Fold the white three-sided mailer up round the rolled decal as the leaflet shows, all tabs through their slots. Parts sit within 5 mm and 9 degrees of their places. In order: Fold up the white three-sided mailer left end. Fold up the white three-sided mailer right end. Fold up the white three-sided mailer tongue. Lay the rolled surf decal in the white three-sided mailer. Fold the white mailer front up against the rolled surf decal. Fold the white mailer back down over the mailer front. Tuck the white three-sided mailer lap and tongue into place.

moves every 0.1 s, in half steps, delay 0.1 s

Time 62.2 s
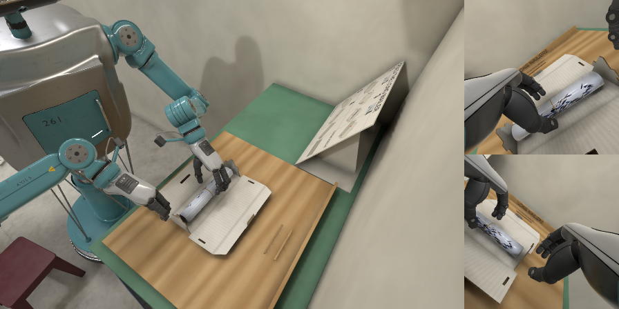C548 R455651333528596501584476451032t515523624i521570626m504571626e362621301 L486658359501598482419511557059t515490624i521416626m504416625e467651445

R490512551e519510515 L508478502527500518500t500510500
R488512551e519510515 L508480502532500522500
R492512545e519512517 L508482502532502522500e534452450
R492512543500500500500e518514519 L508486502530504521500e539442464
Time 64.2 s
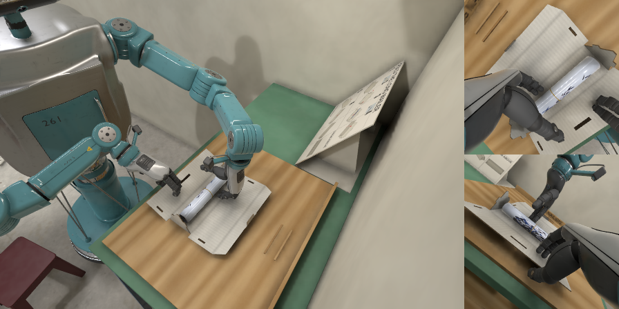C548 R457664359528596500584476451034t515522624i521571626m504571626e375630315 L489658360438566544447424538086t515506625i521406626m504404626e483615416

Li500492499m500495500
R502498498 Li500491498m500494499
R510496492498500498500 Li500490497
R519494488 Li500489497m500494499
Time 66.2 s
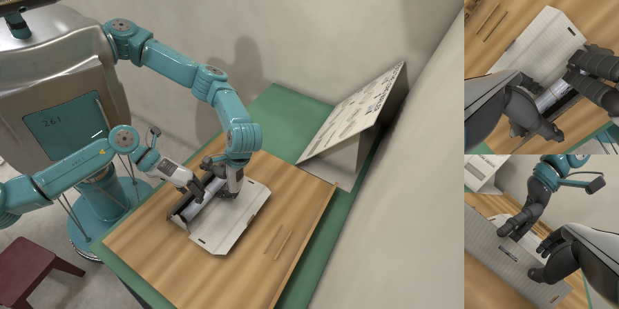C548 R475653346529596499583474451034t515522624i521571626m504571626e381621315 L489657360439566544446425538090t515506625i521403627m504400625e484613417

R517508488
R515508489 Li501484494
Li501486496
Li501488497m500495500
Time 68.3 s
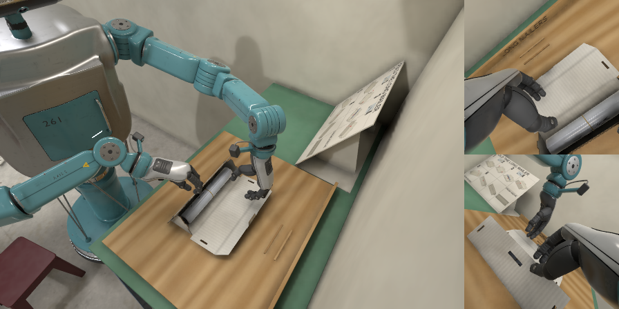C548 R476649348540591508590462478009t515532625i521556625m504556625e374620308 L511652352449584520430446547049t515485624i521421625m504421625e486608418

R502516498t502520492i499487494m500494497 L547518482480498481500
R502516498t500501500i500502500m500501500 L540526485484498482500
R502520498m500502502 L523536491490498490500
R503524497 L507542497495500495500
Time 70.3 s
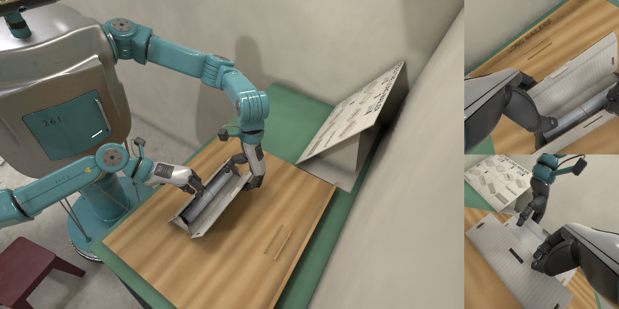C548 R477651347542591508589461478004t515537625i521556625m505557625e373622309 L505651359452587511426454549051t515486624i521420625m504420626e490612435

Rm499499500 L478506516489502485500m500502499
Ri499501501 L480508514488502483500
L483510512484500480500
Rm500498500 L485512511483500476500
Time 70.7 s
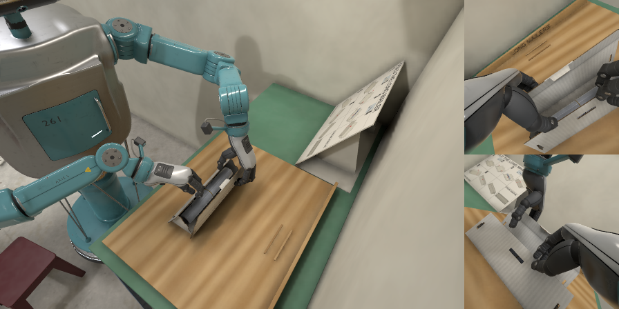C548 R477651348542591508589461478004t515537625i521557626m504557625e373622309 L500651363465594503421469553050t515486624i521421625m504421625e490615447

R502514500i500501500 L488514509481500473500
R502512498 L488514508480500473500e496504546
R502506498 L493510505486500480500m501501501
R500502498 L495508503494500490500
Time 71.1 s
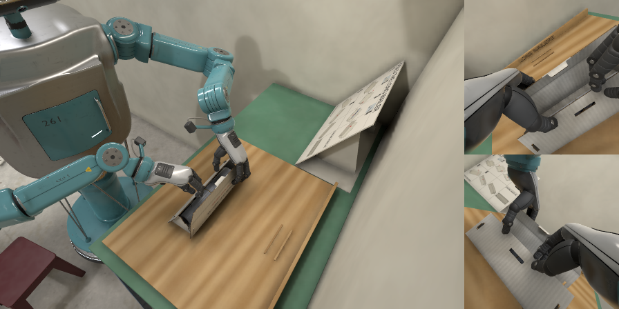C548 R477651348541591508590461478004t515537625i521556625m504556625e374622309 L498654364484598490417492556050t515486624i521421625m504421625e489616456

R502498498
R502496498
R500496500i500499500 Lt499500500
R500498500
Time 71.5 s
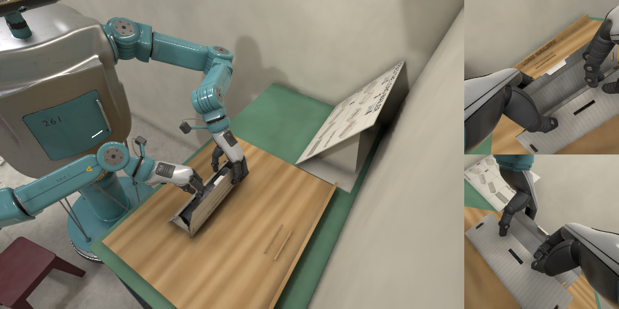C548 R477651347540591508590462478004t515537625i521557626m504555625e374621309 L498654364486598489417495556050t515486624i521421625m505421626e489616456

Rm500501500 Lt499499500
hold
R500498500t500498500i500502500m500503500 Li499501501
R498492500t500493500i500507500m500508500 Li499501500m499501499
R496484501 L498502500498500500500
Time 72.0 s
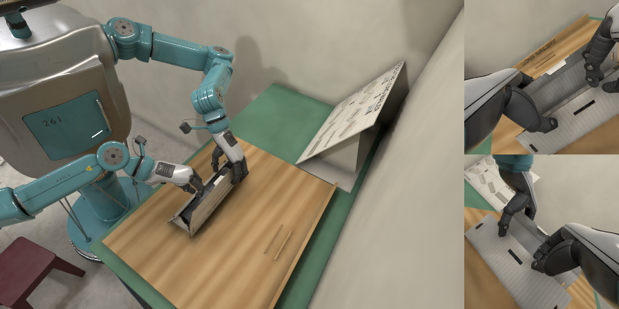C548 R477651347540591508590462478004t515537625i521557626m504556625e374621309 L498654364486598489417495556050t515486624i521421626m505421626e489616456

R491478504 L498504502
R486476509 L497504503497500495500t500498500
R484472509503504507500 L495506505492500488500m500501500
R487468505503510513500e515468497 L490508508489500483500i501501500
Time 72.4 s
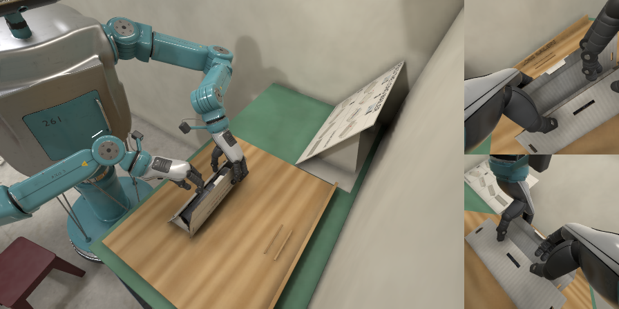C548 R475646348540591508590462478017t515531625i521563626m504563625e374620308 L497654364488598487417497556051t515486624i520421625m504421625e489616457

R492466500506516520500e524458503 L490510510486500480500
R495472495509520525500e530462511 L488512509484500478500
R502476492509520523500e531466515 L488514509484500478500
R509484490508520520500 L488516509486500480500i500502500m501501500
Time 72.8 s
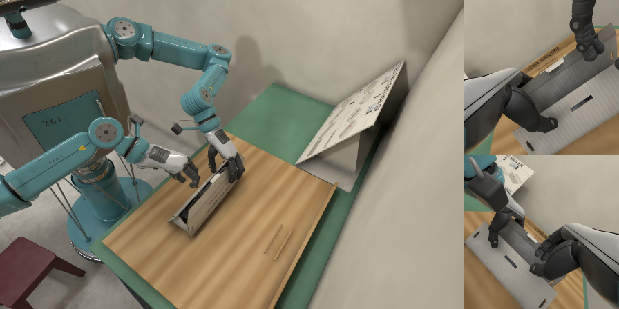C548 R472639348527596509591478465018t515531625i521563626m504564625e379611310 L495656366503597477418516555050t515486624i521420626m504420625e487619464

R513490489508518518500 L488516509486500480500
R513494489507516516500 L488516508488500483500
R513500489507516514500 L488516508489500485500
R514502491506516512500 L490516506492500488500
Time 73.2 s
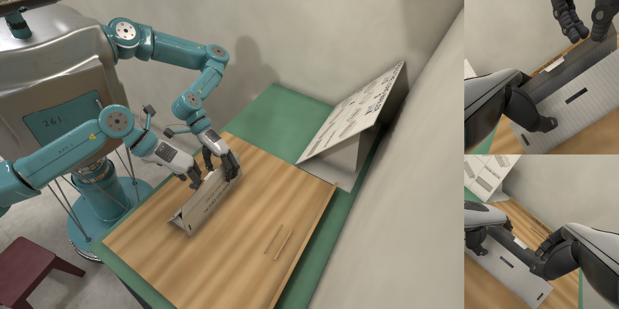C548 R474637346517598511588490454018t515531625i521563626m504564625e384608313 L494658367515594469421530553050t515485624i521420626m505420625e485621467

R514504493506512510500e517486516 L493518505495500493500
R512506492506510508500e512482511 L493520505497500495500
R510508492503506505500e505482503 L495522505m499501500
R507506495e504486501 L497522503
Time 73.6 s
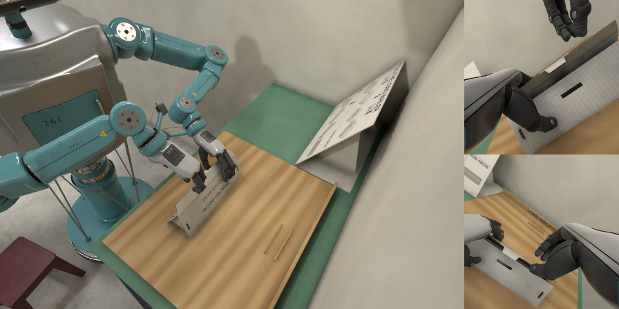C548 R477638345511598514584499445018t515531625i521563626m504564625e387605316 L492660368521591465423537552049t515485624i521420626m505420625e484623469

R505508497e502490498 L498520502
R503510497500502500500e500492498 L497524503i499503499m500502500
R503510497e498492498 L499524504t500501499m500503500
R502510498e498492498 L500524502
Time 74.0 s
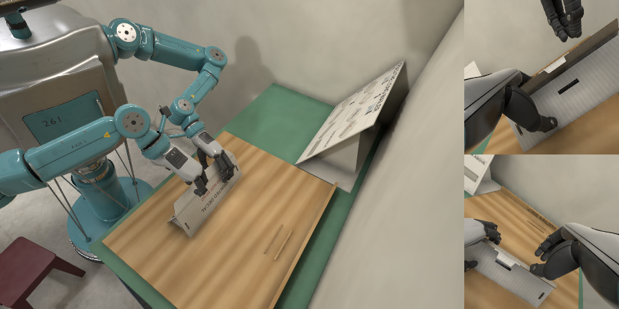C548 R477640344510598514583500444018t515531625i521563626m504564625e388602316 L491661369522591464423539551052t515485624i521418625m504418625e483624469

R502510498e498496498 Lt500496500i500504500m500503500
R502510498 L500522502t500488499i500508500m500505499
Lt501479498i500514499m500508499
Lt501474495i500518498m500511498
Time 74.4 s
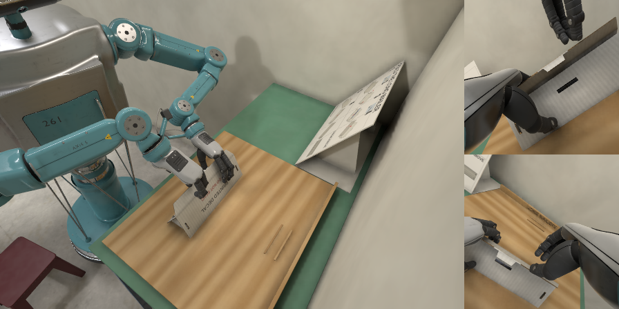C548 R478642344510598514583500444018t515531625i521563626m504564625e388601316 L491662369522591464423539551053t515485624i521417625m504416625e483624469

Lt501481497i500514499m500508499
Lt500487498i500510499m500506499
Lt500493500i499507500m500504500
Lt500495500i500505500
R504502499
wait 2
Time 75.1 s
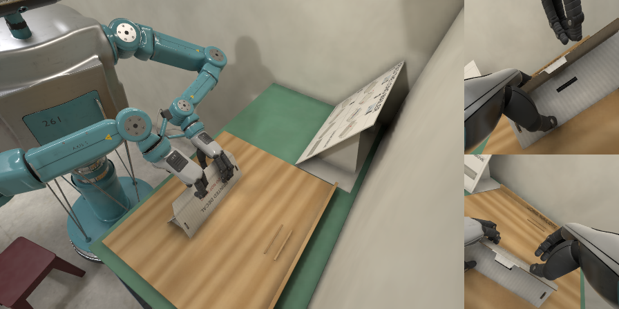C548 R478642344510598514583500444018t515531625i521563626m504564625e388602316 L490662369521591464423538552051t516483624i521417625m504416625e483624469

hold
R502504498 L502522500
R502506498500498500500 L500524502
R502506498 L500526502502498500500
R502506498 L500526502
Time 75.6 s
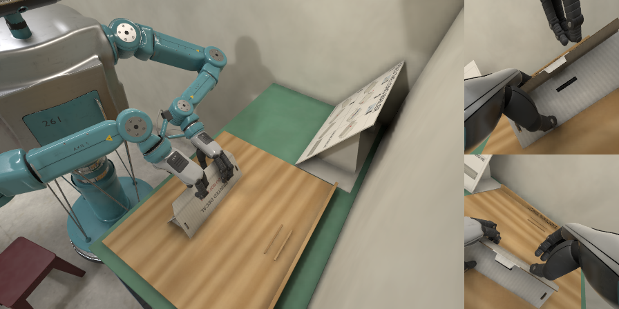C548 R478642344510598514583499445018t515531625i521563626m504564625e388602316 L490662369521591464423538551051t516482624i522416625m504416626e483624469

R502510498
R502512498502498500500
R500516500 L502524500
R500520500 L502522498
